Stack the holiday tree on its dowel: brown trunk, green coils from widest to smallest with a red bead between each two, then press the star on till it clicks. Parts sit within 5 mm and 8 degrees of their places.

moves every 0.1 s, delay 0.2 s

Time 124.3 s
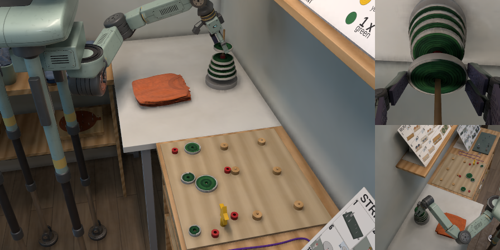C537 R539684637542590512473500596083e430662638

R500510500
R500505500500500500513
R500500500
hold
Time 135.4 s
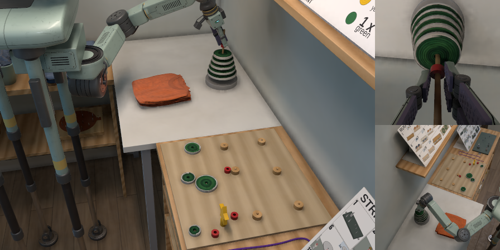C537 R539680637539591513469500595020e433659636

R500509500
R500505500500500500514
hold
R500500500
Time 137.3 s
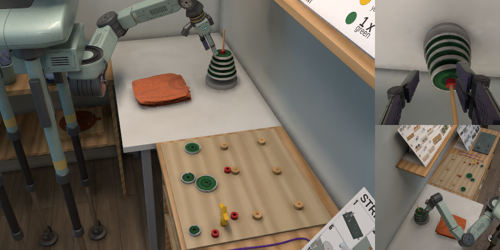C537 R526680623539591513468500595059e423661638

R495506442499502501500
R495508442
R495508442499502500500
R495508441
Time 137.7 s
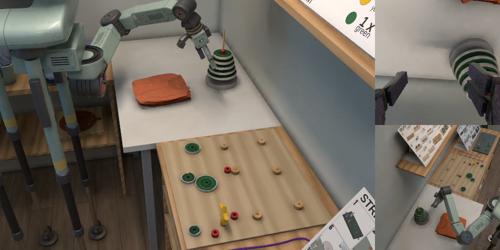C537 R523682599539591513470499595086e428659637

R496508442499502500500
R497509443
R497509443500502501500
R497510442
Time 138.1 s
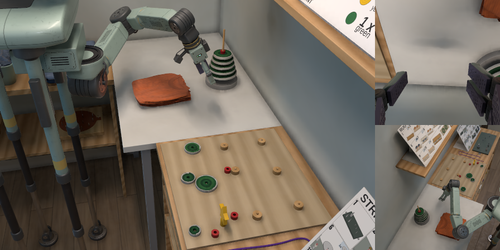C537 R521685578539591512471500596086e440654634

R497510442499502500500
R497511443499502500500
R497511443499502500500e543491468
R497511442
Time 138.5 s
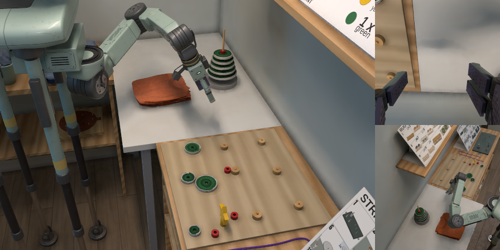C537 R519689551539591511474499596086e456647625

R498512444499502500500
R498512443
R498513444500502500500
R498514444
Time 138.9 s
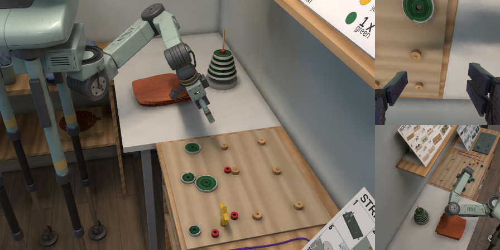C537 R518694527539591510476500597086e474643609

R498516444
R498517444499501500500e529505448
R498518445499502500500e525508448
R498519447e521510449
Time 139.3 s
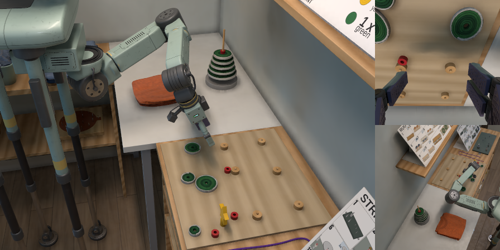C537 R517700504539591510477499597086e489640588

R499519455
R499518464
R500515475
R500511483
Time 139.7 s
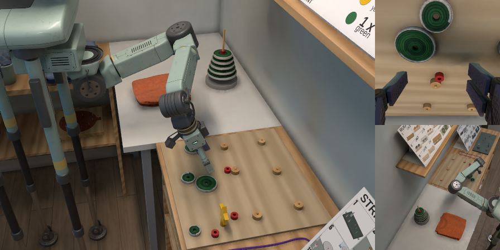C537 R516708482539591510478499598086e498644566

R500506492
hold
hold
hold
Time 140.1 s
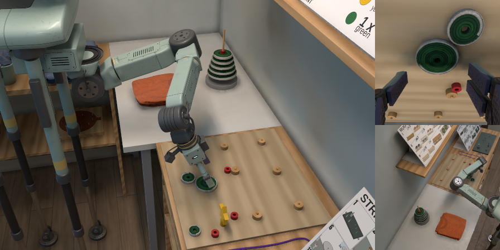C537 R516713474539591509478499598086e500646558

R500507500
R500513500
R500516500
R499514500
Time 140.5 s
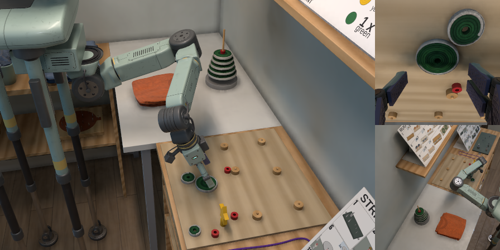C537 R516714474539591509479500598086e500647558

R499510500
R500506500
hold
R500501500
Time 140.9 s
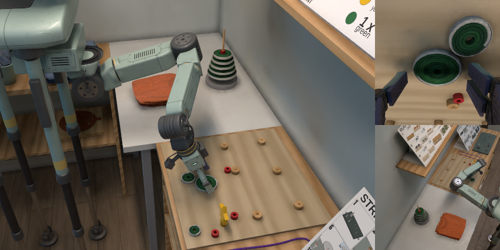C537 R516720474539591509479500598086e501649558

R500500500500500500474
hold
hold
hold
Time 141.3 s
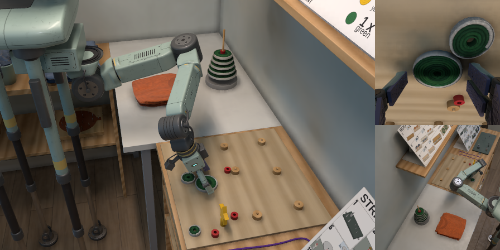C537 R516720474540591509479500598085e501650558

hold
hold
hold
hold
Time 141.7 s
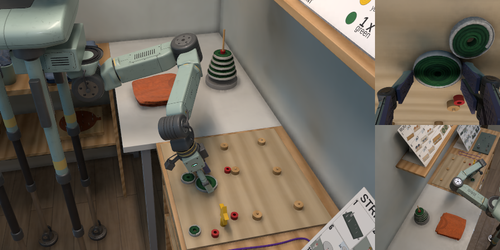C537 R516720474540591509479500598070e501650558

hold
hold
R500494500
R500487501
R500479508
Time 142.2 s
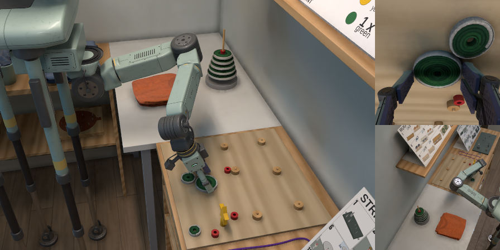C537 R516720474540591509479500598069e501650558

R500474517
R500472531
R501470541
R501471548
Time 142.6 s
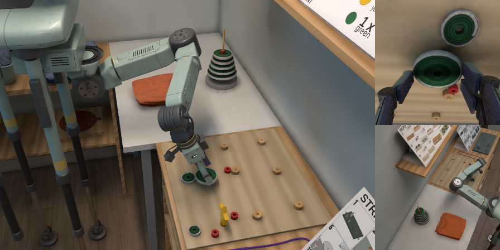C537 R516712478540591509479500598069e499645562

R501472551e479492551
R501474552501499500500
R501476552
R501477551
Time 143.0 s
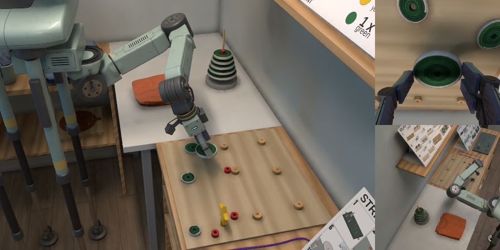C537 R516702494540591508479500598069e491640582

R502477553500499500500
R502478552
R503479553501498500500
R503479553e465509537
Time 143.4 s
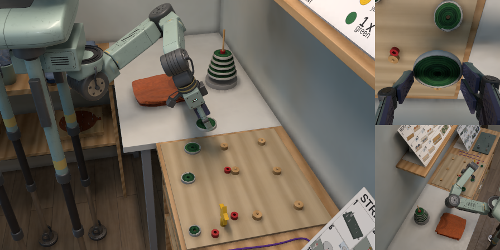C537 R517690518540591508478501598069e479639602

R503480553
R504480553500499501500
R504480554
R505481554500499500500
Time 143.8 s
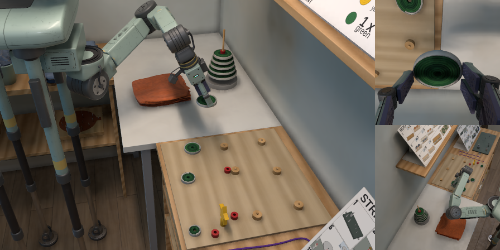C537 R518681540540591509477500597069e464643618

R505481554
R505481554501498500500e461496515
R506482553e463492511
R506483553
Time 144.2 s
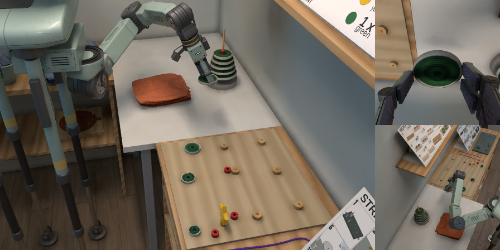C537 R520674560539591509476501597069e449648628

R507483554
R508485553
R509485555
R510486554501499499500
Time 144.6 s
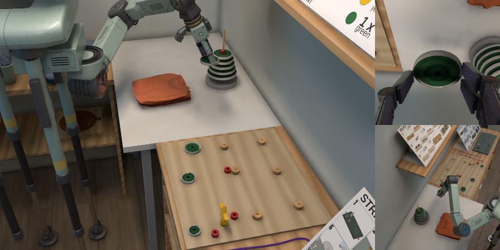C537 R522666585539592510475500597069e436647633

R511486553
R513488553
R515489554500499500500
R517492550
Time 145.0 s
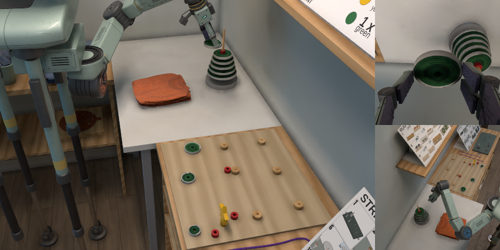C537 R527660607539591510475500597069e432649634

R519495544
R519498536
R518500528
R514501518
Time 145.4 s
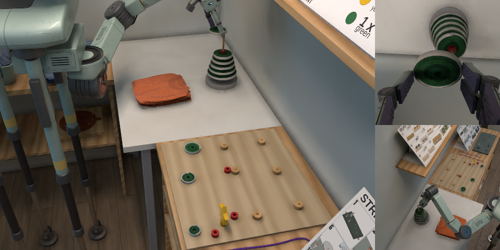C537 R533656628539592509474501597069e434649634

R510501510
R506501504
hold
hold
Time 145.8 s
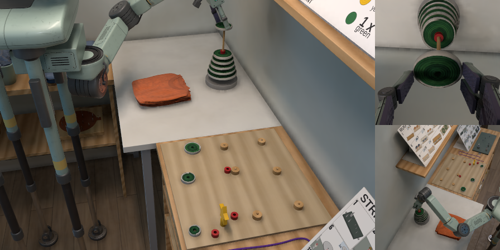C537 R539656637539592510474501597069e438648632

hold
hold
R500502499
R500505499
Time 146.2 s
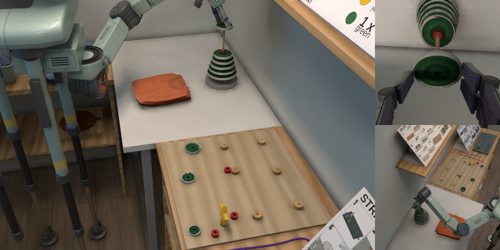C537 R540657638539591510474500596069e439648632

R500508500
R500510500
R500514500
R500518500
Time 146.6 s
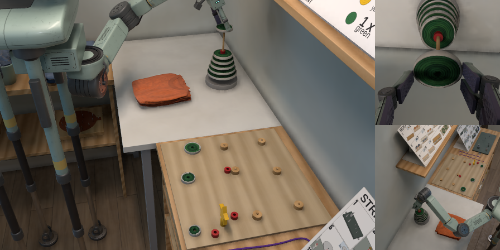C537 R540659637539591510474500596069e438649633

R500526500
R500532500
R500534500
R500534500
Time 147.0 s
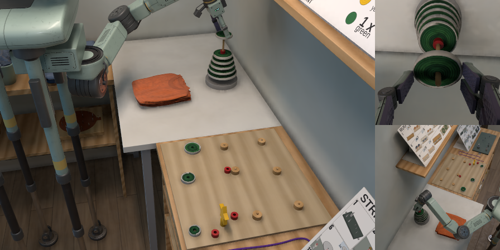C537 R540668637539591510474500596069e436654634

R500528500
R500519500
R500511500
R500506500500500500515
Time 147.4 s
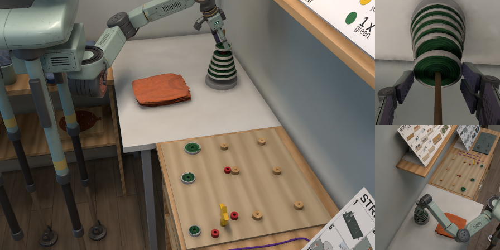C537 R540680637539591510474500597069e434661637

hold
hold
hold
hold
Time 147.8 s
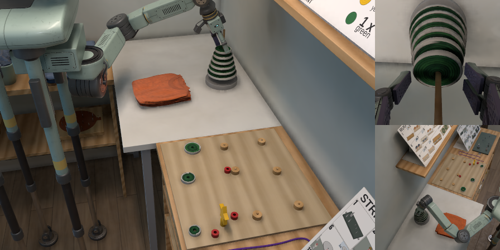C537 R540683637539591510474500597080e433663637

hold
R494497499
R487494497e491502502
R479489494
R476487491
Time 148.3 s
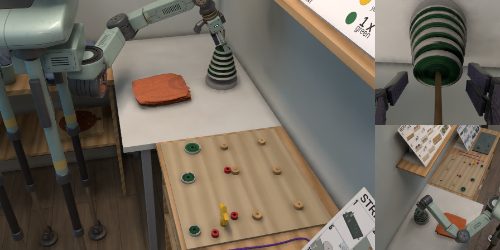C537 R539683637539591510474500597085e432663637

R479485480
R485486468
R491488454500499500500
R493490448500498500460
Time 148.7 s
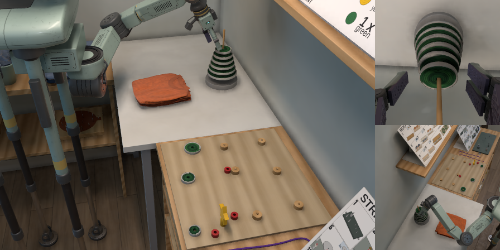C537 R530677633540591511474500596085e426662638

R494492444500498501460
R495492441500498501460
R496494442499498501460
R496495441499498500462
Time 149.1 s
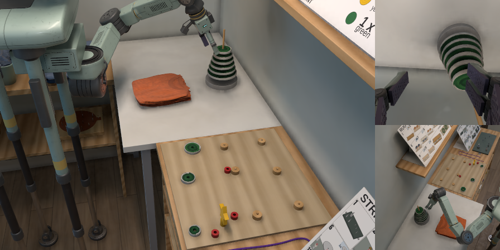C537 R527673615540591512472500596084e428657637

R496496443499497500500e525484490
R496496442499497500500e529483487
R497496443500497500500
R497497441500497501500
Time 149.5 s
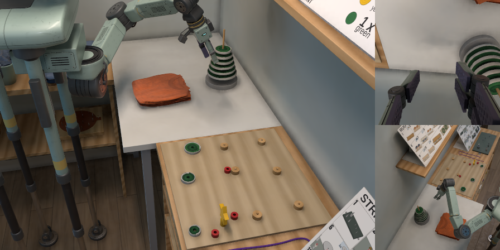C537 R525671591539591514468500595053e436649633

R497497442499497501500
R497498443499497500500
R497498443499496500500
R497499443500496500500
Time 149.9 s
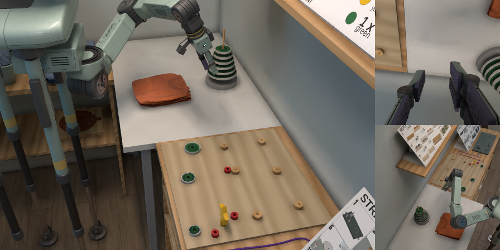C537 R523669563538591516463499593037e450639625

R498499442500496500500e539486463
R498500443499497500500e543496461
R498500442499497500500e539494457
R498501442500496500500e537495453
